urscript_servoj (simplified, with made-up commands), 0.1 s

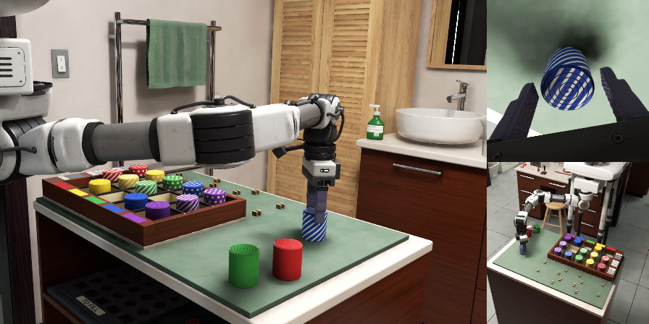R joints 64 97 -90 82 97 -91 58, 781 -227 72, 0 0 -100, 65 76 0, 68. Torso joints 621. Base. Camera -63 -834 405, 70 69 -22, 71 -71 3
servoj([1.1191, 1.6936, -1.5714, 1.4347, 1.6931, -1.5833, 1.0180])
rq_move(98)
set_torso([0.621])
set_base([0.000, 0.000, 0.0000])

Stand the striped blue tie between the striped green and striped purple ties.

rq_move(151)
set_base([0.000, 0.000, -0.0001])
